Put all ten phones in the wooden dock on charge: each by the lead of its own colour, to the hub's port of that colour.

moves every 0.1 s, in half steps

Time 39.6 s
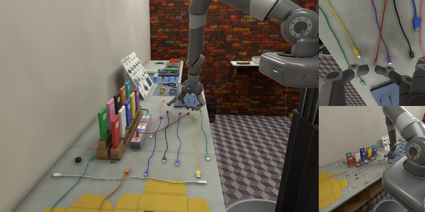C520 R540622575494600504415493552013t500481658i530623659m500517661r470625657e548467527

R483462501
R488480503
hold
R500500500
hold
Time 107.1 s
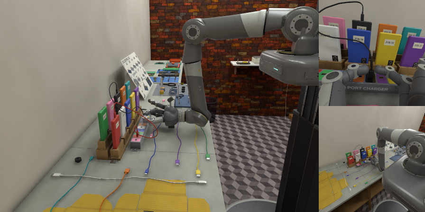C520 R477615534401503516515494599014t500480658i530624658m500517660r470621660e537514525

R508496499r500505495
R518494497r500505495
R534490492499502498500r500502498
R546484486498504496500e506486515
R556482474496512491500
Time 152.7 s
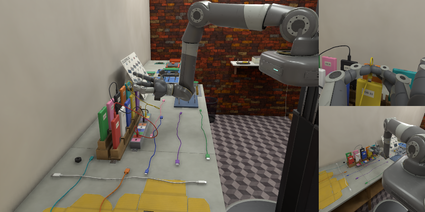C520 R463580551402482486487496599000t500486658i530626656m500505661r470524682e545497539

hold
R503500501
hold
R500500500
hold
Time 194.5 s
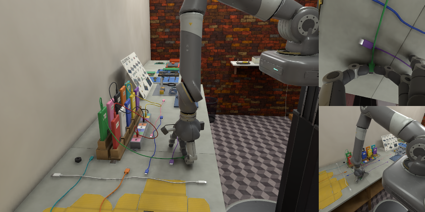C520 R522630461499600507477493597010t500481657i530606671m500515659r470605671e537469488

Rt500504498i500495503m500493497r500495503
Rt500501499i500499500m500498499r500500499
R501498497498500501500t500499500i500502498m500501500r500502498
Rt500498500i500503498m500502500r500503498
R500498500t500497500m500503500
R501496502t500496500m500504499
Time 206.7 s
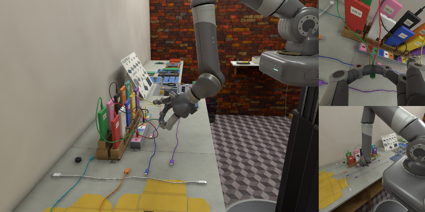C520 R496603490430566527504465594000t500492659i530607671m500511661r470626656e541461490

R454502540479494557500
R456508534476496556500e469616594
R459512531475498554500e480624605
R456514525479500546500e491618585
R455516522483500536500
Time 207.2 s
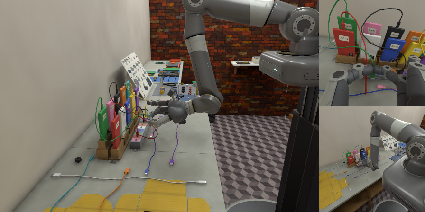C520 R483604499406530515513490599000t500492659i530607671m500511661r470626656e534489513

R456518515489500524500
R461518510495500513500
R469514509498500505500
R480510504
R490504502
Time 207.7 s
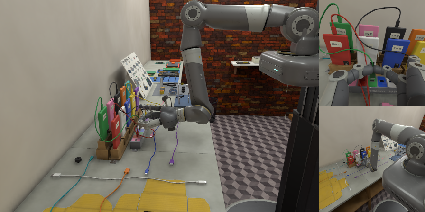C520 R473608501403519513513497599000t500492659i530607671m500511661r470626656e534499516

hold
R498500501
hold
hold
hold
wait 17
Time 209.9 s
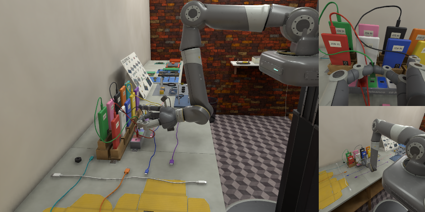C520 R473608501403519514513497599000t500492659i530607671m500511661r470626656e533499516

hold
hold
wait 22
R500504500501500502500
R502510499502500504500
R502512499502498504500
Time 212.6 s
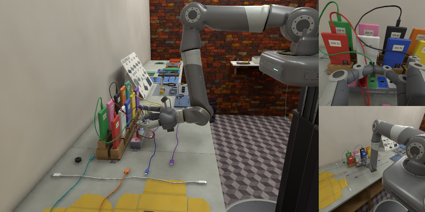C520 R473609501403518514513497599000t500492659i530607671m500511661r470626656e533501516

R502512499502498504500
R500510500500498504500
R500510500
R498510501
R496508502
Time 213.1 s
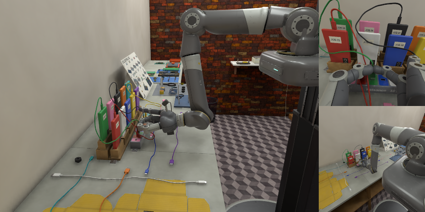C520 R473612501402515512512497599000t500492659i530607671m500511661r470626656e534506517

R498508501
R500508500
R502510504e498508494
R502510506
R505512507
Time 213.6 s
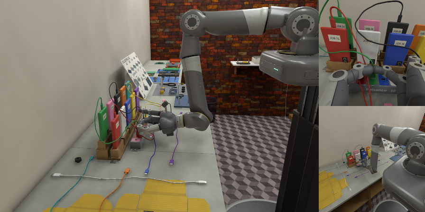C520 R472613501402515512512497599000t500492659i530607671m500511661r470626656e533507516

R505514507i500505496
R502516506
R502520506
R504522505i500505496
R503518503
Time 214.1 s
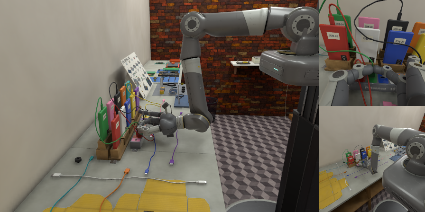C520 R473615502402514512512497599000t500491659i530606672m500511661r470626656e533509517

R503524503r500501498
R498502501500500500500
R501502502499500498500
Ri500505497r500500501
Rr500497503
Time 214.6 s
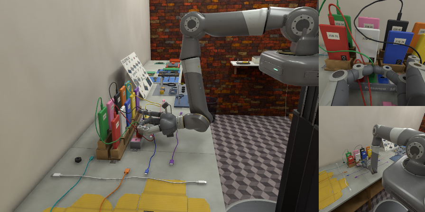C520 R473615502402515512512497599000t500491659i530606672m500511661r470626655e533509517

Rr500496504
Ri500505496r500496504
Rt500507494i500509493m500492497r500498502
R503502501t500488499i500516487m500506499r500501500
Rt500486499i500517486m500507498
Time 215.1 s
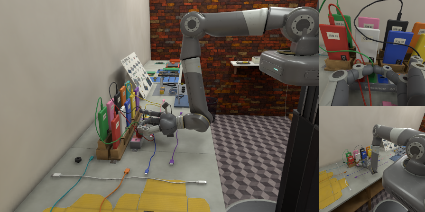C520 R473615502402515512512497599000t500490658i530613667m500511661r470624657e534509517

R503502501t500485499i500513489m500508499
Rt500494500i500505496m500504500r500502498
Ri500504496m500500501r500502498
Ri500502498r500504496
R500500500t500502500m500499500
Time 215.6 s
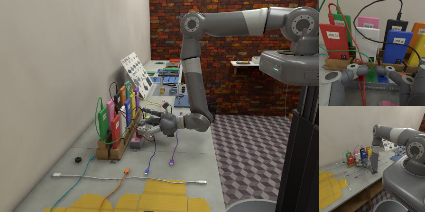C520 R473615502402515512511496599015t500479657i530624657m500517660r470624658e534509517

R502498499t500502501r500504496
R508496499
R519494498r500504495
R534488498499498498500r500502498
R553484501501496497500
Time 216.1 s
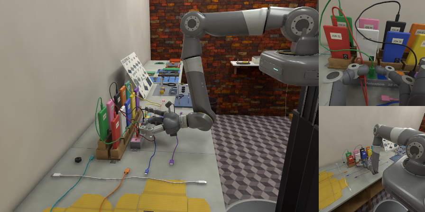C520 R477614502402516511511497599013t500481658i530625657m500517660r470624658e534508520

R570484511501486493500r500501499
R582486523501472487500r500502498e506456508
R585492542500462480500e501442493
R587498554504454474500e499442483
R582502565507448471500e494448472
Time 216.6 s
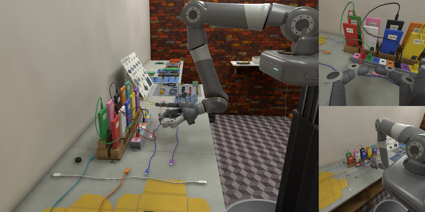C520 R499611509406530485483495598013t500481658i530625657m500517660r470623659e536496521

R576502574510448467500e492462462
R569502579515450465500e490474456
R560502583521452463500e488488451
R550502590527452462500e484500444
R540502594532454462500e484514442
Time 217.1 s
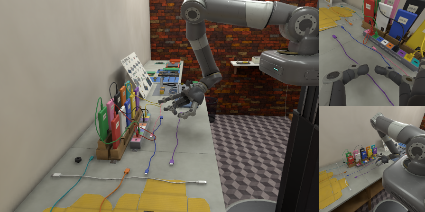C520 R518612530436562454439494579013t500481658i530625657m500517660r470623659e533491510

R530500596535458465500e483524440
R522502597540460467500e484538444
R516502598543462468500e485550441
R510502598546464471500e488556436
R504504596549466477500e491568439
